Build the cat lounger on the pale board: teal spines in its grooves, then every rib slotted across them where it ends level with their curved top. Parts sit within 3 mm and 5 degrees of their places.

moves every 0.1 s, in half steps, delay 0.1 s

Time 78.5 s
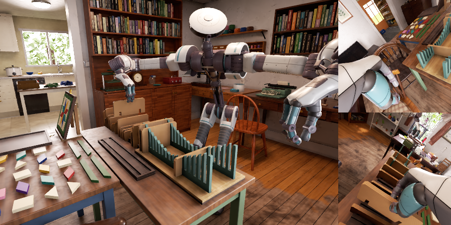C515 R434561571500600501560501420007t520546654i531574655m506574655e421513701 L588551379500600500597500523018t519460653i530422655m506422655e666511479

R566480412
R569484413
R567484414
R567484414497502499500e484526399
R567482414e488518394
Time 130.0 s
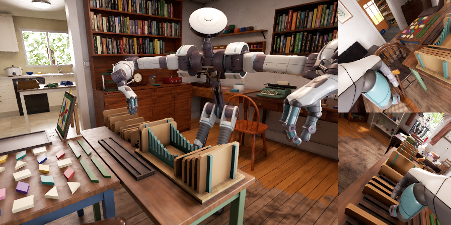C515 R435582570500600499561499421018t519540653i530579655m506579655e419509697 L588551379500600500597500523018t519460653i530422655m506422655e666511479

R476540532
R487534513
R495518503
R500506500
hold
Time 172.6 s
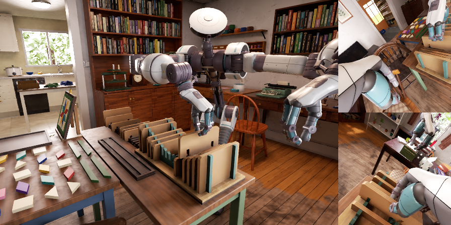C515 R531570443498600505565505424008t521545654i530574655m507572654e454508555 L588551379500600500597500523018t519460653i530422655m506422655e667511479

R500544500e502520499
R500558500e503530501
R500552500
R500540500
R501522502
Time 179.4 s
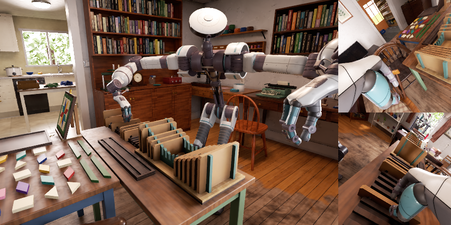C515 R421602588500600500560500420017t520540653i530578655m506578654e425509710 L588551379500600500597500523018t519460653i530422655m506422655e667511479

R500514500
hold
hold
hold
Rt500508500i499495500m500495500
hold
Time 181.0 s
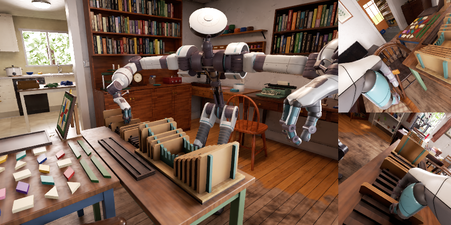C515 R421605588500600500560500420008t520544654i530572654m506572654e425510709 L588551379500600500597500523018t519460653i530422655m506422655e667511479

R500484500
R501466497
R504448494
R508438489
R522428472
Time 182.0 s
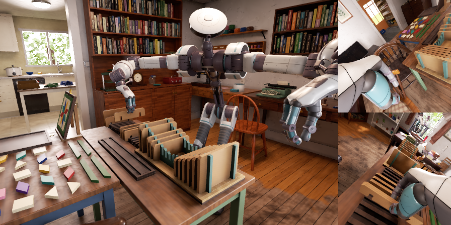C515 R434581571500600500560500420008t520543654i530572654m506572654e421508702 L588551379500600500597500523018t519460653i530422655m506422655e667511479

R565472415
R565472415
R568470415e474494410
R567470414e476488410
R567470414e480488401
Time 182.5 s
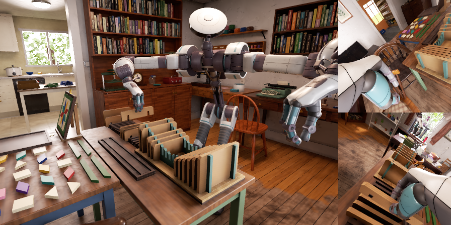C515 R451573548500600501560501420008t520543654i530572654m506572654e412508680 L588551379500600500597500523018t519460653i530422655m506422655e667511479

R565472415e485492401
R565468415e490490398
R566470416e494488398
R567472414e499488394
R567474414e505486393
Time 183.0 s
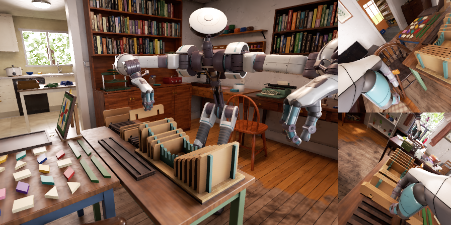C515 R469565525500600501560501420008t520543654i530572654m506572654e408505651 L588551379500600500597500523018t519460653i530422655m506422655e667510479

R566486412e509490395
R568494411e516492392
R569506413498500501500e523498388
R568506411e527500393
R567520414e533506395
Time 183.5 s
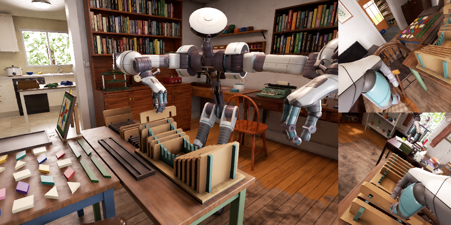C515 R487562501500600501560501420008t520543654i530572654m506572654e412502621 L588551379500600500597500523018t519460653i530422655m506422655e667510479

R566530416e535512403
R564534417e540516405
R564534417e545516406
R562536418e548518412
R560540422e552522414
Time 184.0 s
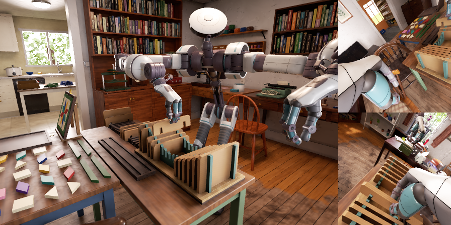C515 R505570478500600501560501420008t520543654i530572654m506572654e422505593 L588551379500600500597500523018t519460653i530422655m506422655e667510479

R548548434e546528431
R534554452e533530455
R519548475
R506536490
R499520498
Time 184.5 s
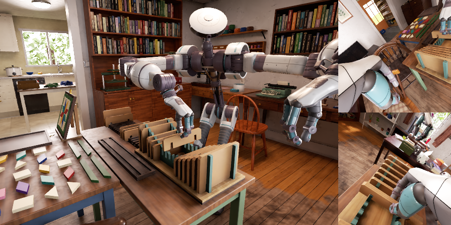C515 R515582465500600501560501420008t520543654i530572654m506572654e433511577 L588551379500600500597500523018t519460653i530422655m506422655e667511479

R498508501
hold
hold
R502506499503498505500
R501512497505496511500
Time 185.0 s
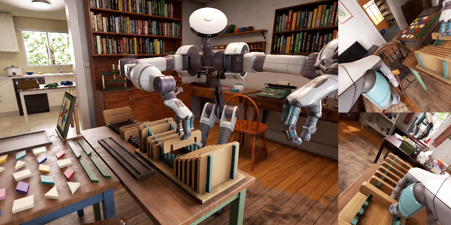C515 R515584465500600501560501420008t520543654i530572654m506572654e433513576 L588551379500600500597500523018t519460653i530422655m506422655e667511479

R501514497504496509500
R502514499
R501518502
R498520501
R498524501
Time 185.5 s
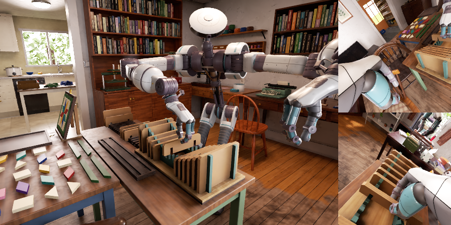C515 R515588464495600503562506422008t520543654i530572654m506572654e435513574 L588551379500600500597500523018t519460653i530422655m506422655e667511479

R500528500e504508496
R502530499
R500530500
R499534503
R500532500
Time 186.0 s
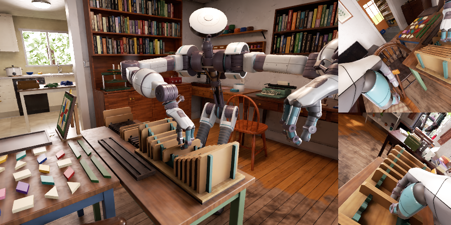C515 R515596464495600503562506422008t520543654i530572654m506572654e436517573 L588551379500600500597500523018t519460653i530422655m506422655e667510479

R499532498
R500530500
R500518500
R500504500
hold
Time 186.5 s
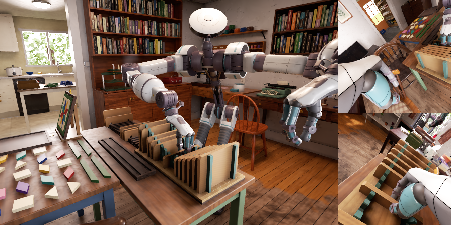C515 R515602464495600503562506422008t520543654i530572654m506572654e437521573 L588551379500600500597500523018t519460653i530422655m506422655e667510479

hold
Rt498490499i500508500m500508500
Rt499489499
Rt499489499i499508500m500509499
R500500500503500501500t499495500i500504500m500503500
Rt500503500i500500501m500499500
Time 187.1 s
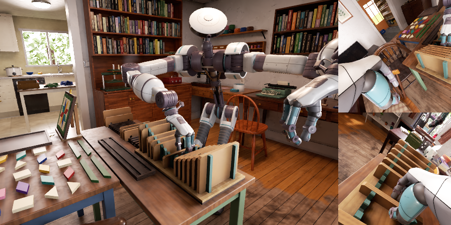C515 R515602464495600503562506422026t519533653i529580654m506580653e437521573 L588551379500600500597500523018t519460653i530422655m506422655e667510479

R500500500500500500500t500506500i500498501m500497501
Rt501507500i500497501
R500500500
hold
Rt500501500
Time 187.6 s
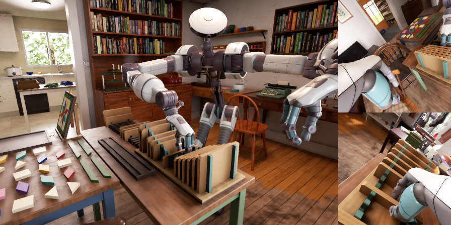C515 R515602464495600504562506422017t519540653i530578655m506578654e437521573 L588551379500600500597500523018t519460653i530422655m506422655e667510479

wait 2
R500482500e497484499
R498460501e494472501
R492440511e483464515
R482432527e475462526
R461434548e458462550
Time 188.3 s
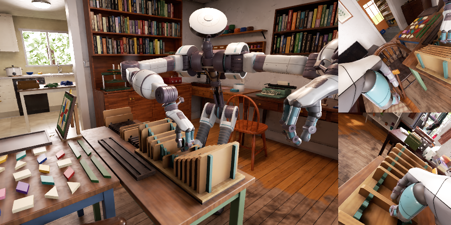C515 R514595465495600504562506422017t519540653i530578655m506577654e435516574 L588551379500600500597500523018t519460653i530422655m506422655e667511479

R446444567e448468570
R438448577499500498500e442472586
R437450580e445472592
R436456583501502497500e450478594
R436456583e455480598
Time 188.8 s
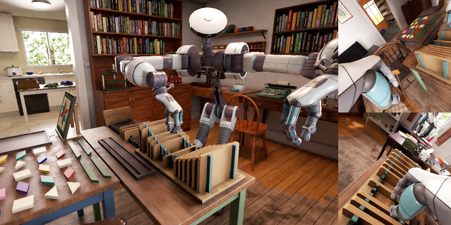C515 R501580483495600502562505422017t519540653i530578655m506577654e422508593 L587551379500600500597500523018t519460653i530422655m506422655e666511479

R432468585501500497500e459488603
R431480585501500497500e461494611
R431492590501502497500e467502614
R431500590501502497500e475504613
R430510588500500496500e481508614
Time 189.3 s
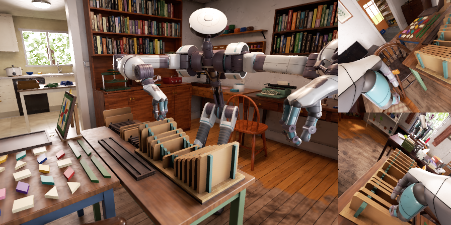C515 R483572506497600501561503421017t519540653i530578655m506577654e411505622 L588551379500600500597500523018t519460653i530422655m506422655e667511479

R431524587e486512612
R434536584501500497500
R437546580
R437554580
R440552578e507512590
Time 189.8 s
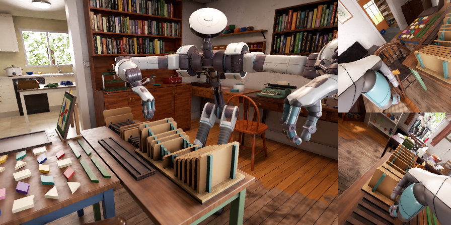C515 R466579529499600500561500420017t519540653i530578655m506577654e409509653 L588551379500600500597500523018t519460653i530422655m506422655e667511479

R449550568500502500500
R459548553
R476544532502500499500
R487534515
R496518504
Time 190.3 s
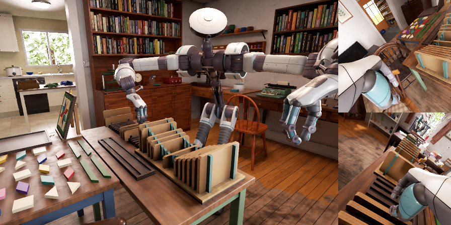C515 R454592545500600500560500420017t519540653i530578655m506577654e411513671 L588551380500600500597500523018t519460653i530422655m506422655e667511479

R500506500
hold
hold
R500510504
R499520507
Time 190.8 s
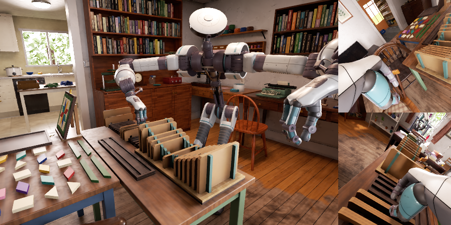C515 R453594545500600500560500420017t519540653i530578655m506577654e411514671 L588551379500600500597500523018t519460653i530422655m506422655e667511479

R498526505
R500526500
R500524500
R500522500e499500494
R500512500
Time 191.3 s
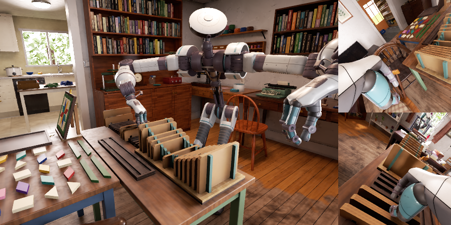C515 R453601546500600500560500420017t519540653i530578655m506577654e411516671 L588551379500600500597500523018t519460653i530422655m506422655e667511479

R500504500
hold
hold
Rt500507500i500495500m500496500
Rt500508500
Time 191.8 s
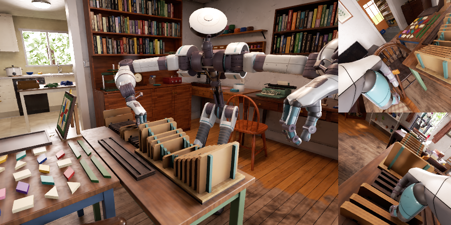C515 R453602546500600500560500420017t519540653i530578655m506577654e411515670 L588551379500600500597500523018t519460653i530422655m506422655e667511479

Rm500496500
Rt501506500i500497500m500497500
Rt502509499i500495499m500495500
Rt503513497i500494498m501494498
Rt503516495m501492497
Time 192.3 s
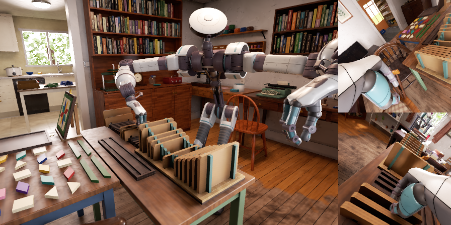C515 R453602546500600500560500420009t519545654i530574656m505575656e411515671 L588551379500600500597500523018t519460653i530422655m506422655e667511479

Rt503515495i501494497m501492495
Rt502514495m500491494
hold
hold
hold
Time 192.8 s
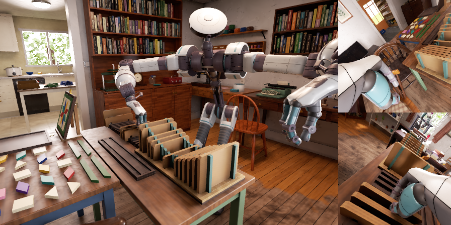C515 R453602546500600500560500420008t520546654i531574654m506574654e411515671 L588551379500600500597500523018t519460653i530422655m506422655e667511479

R502484499
R502466499
R502448495
R506438490
R519428475
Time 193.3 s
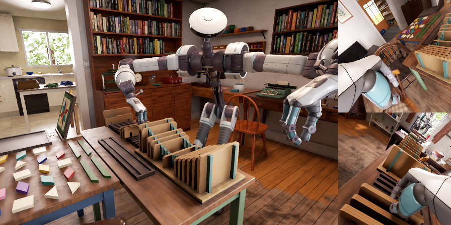C515 R453596546500600500560500420008t520546654i531574654m506574654e411514671 L588551379500600500597500523018t519460653i530422655m506422655e667511479

R532422457e491476464
R540420445500500500500e491474444
R544420440e491474437
R546422439e492470435
R548424439e496468424
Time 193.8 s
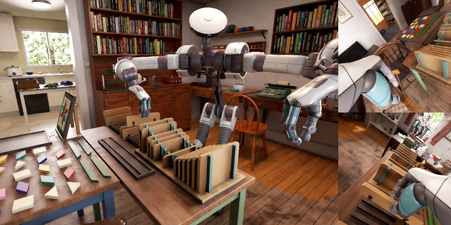C515 R462575535500600500560500420008t520546654i531574654m506573653e409508661 L588551379500600500597500523018t519460653i530422655m506422655e667510479

R550434433e498472419
R555448426497500499500e504476409
R562468418e509480400
R565488415
R566502416
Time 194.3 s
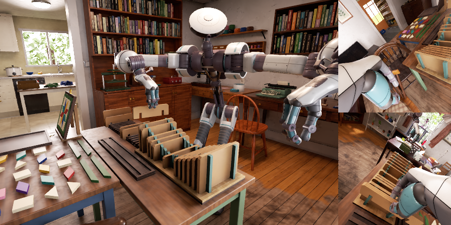C515 R476559516500600500560500420008t520546654i531574654m506573653e409500637 L588551379500600500597500523018t519460653i530422655m506422655e667510479

R565502415e525496392
R565510415e527496397
R565518415e534504396
R566522416e539508398
R566522416e542506404
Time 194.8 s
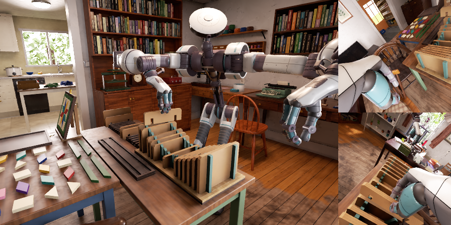C515 R493561493500600500560500420008t520546654i531574654m506573653e416500608 L588551379500600500597500523018t519460653i530422655m506422655e667511479

R566522416e544508409
R566524416e551514408
R562528418e553516414
R558538423e554522420
R547546437e547526437
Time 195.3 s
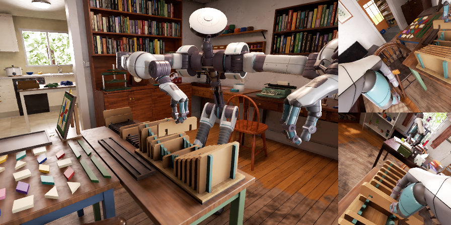C515 R511567470500600500560500420008t520546654i531574654m506573653e429503582 L588551379500600500597500523018t519460653i530422655m506422655e667511479

R533552455e533530459
R517546476e520526477
R505536491
R499520498
R500508500
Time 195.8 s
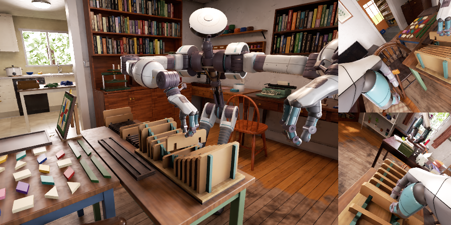C515 R519579459500600500560500420008t520546654i531574654m506573653e437509571 L588551379500600500597500523018t519460653i530422655m506422655e667511479

hold
R500500500
hold
R497506499506496499500
R497512499512492501500
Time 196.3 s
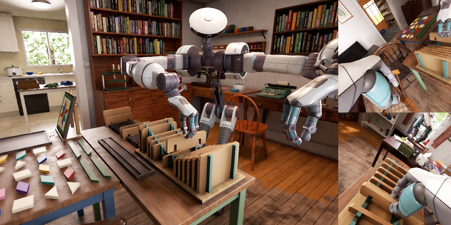C515 R519580459500600499560500420008t520546654i531574654m506573653e437510571 L588551379500600500597500523018t519460653i530422655m506422655e667511479

R500514500509492500500
R500514500
R498518501
R498522501
R500526500
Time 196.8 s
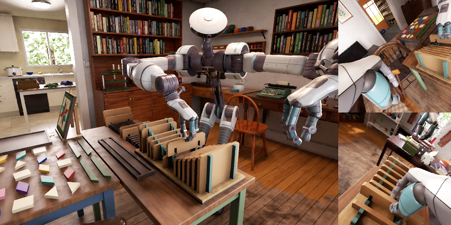C515 R519583459500600505564504423008t520546654i531574654m506573653e439513569 L588551379500600500597500523018t519460653i530422655m506422655e667511479

R500528500e502506499
R500532500e504508496
R500536500
R499534503
R501526502
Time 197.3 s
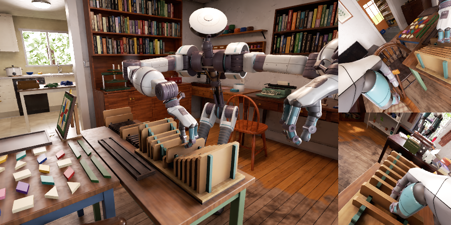C515 R519592459500600505564504423008t520546654i531574654m506573653e439516569 L588551379500600500597500523018t519460653i530422655m506422655e667511479

R500512500
hold
hold
hold
Rt498493500i500506500m500507500
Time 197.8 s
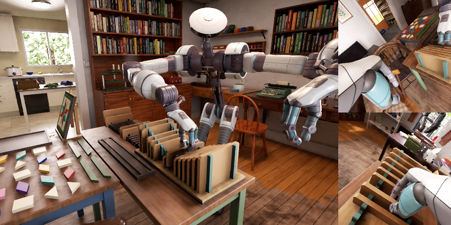C515 R518595459500600505564504423008t520546654i531574654m506573653e440518569 L588551379500600500597500523018t519460653i530422655m506422655e667511479

Rt498488499i500508500m500508499
Rt499489499i500508500m500508499
Rt499493499m500505500
R500500500501500502500t500501500i499499500m500500501
Rt500504500i499497500m500498502
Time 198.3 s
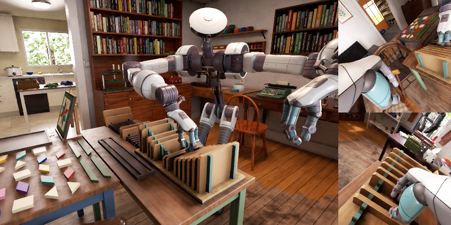C515 R518595459500600505564504423027t518535652i531583654m506582653e440518569 L588551379500600500597500523018t519460653i530422655m506422655e667511479

Rt500505501m500494502
Ri500498500m500497501
Rt500502500i500499500m500499500
hold
Rm500501500
Rm500501500
R500498500
R498484501
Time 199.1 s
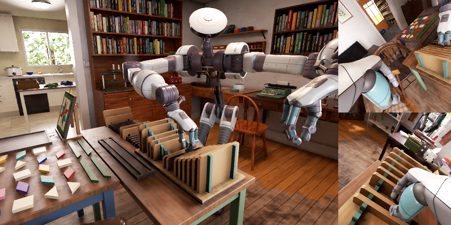C515 R518595459499600505564504423018t519540653i530579654m506579655e440518569 L588551379500600500597500523018t519460653i530422655m506422655e667511479

R496466504
R488444517
R477432531e469458531
R460434551e454456552
R447446569e445466569
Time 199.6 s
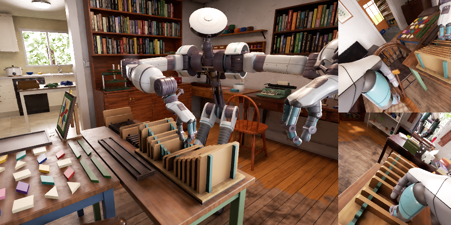C515 R516584463499600505564504423018t519540653i530579654m506579655e436512573 L588551379500600500597500523018t519460653i530422655m506422655e667511479

R437464580499502498500e440478585
R434476584e442486591
R435484585e448490593
R435484585e453492595
R433486586500502500500e455494603
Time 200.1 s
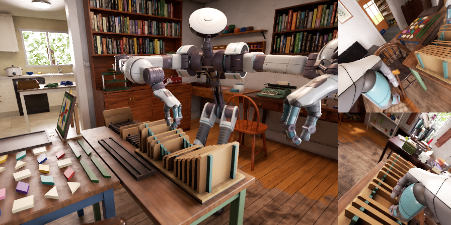C515 R500575484500600503563503422018t519540653i530579654m506579655e421506595 L587551379500600500597500523018t519460653i530422655m506422655e667511479

R433488586e460496604
R433494586e466498604
R432498585500502500500e472500605
R431504587e476506610
R433506586e481508612
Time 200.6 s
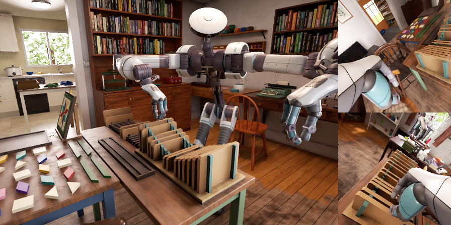C515 R483572507500600502562502421018t519540653i530579654m506579655e411505624 L588551379500600500597500523018t519460653i530422655m506422655e667511479

R433510586499500498500e488504611
R433518586
R435520585500502500500
R434516584
R435520585e510504602
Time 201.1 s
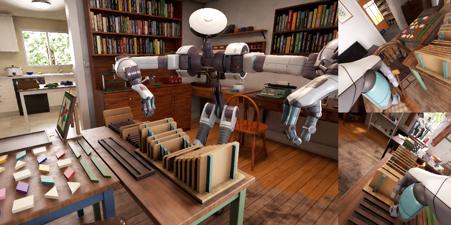C515 R465575530500600500561500421018t519540653i530579654m506579655e409508654 L588551379500600500597500523018t519460653i530422655m506422655e667511479

R434522584e514498600
R438528582
R442540577502502499500
R452548561
R466550544500500500500
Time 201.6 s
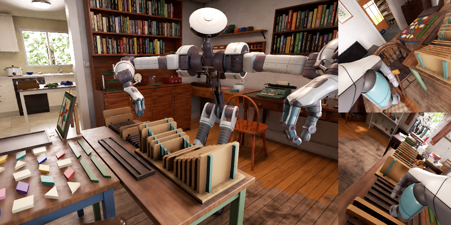C515 R448582552500600500560500420018t519540653i530579654m506579655e413509681 L588551379500600500597500523018t519460653i530422655m506422655e667511479

R481544525
R492534511
R496518502
hold
hold
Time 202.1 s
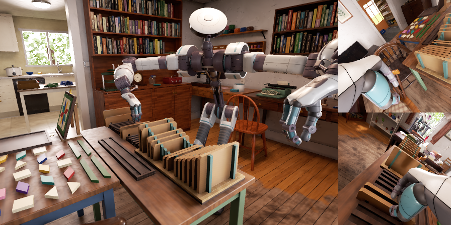C515 R443592559500600500560499420018t519540653i530579654m506579655e415512687 L588551379500600500597500523018t519460653i530422655m506422655e667511479

hold
R501510502
R499522503501500502500
R499528503
R501528502
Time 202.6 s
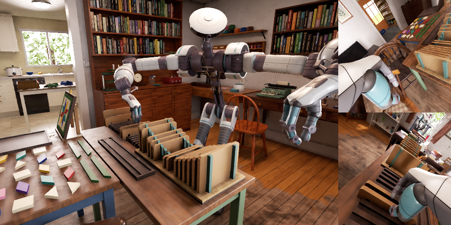C515 R443596559499600500560500420018t519540653i530579654m506579655e415513686 L588551379500600500597500523018t519460653i530422655m506422655e667511479

R500526500
R500520500e498500492
R500512500
hold
hold
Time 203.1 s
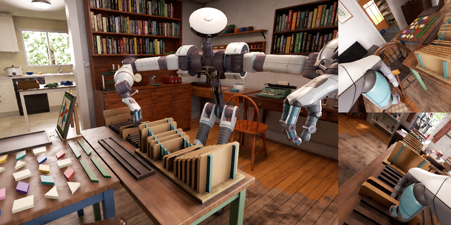C515 R443600559500600500560500420018t519540653i530579654m506579654e414513685 L588551379500600500597500523018t519460653i530422655m506422655e667510479

Rm500501501
Rt501507500i500494500
Rt501508500m500491500
Rm500491501
Rt500505500i499496500m500491501
Rt501509499i499494500m501490499
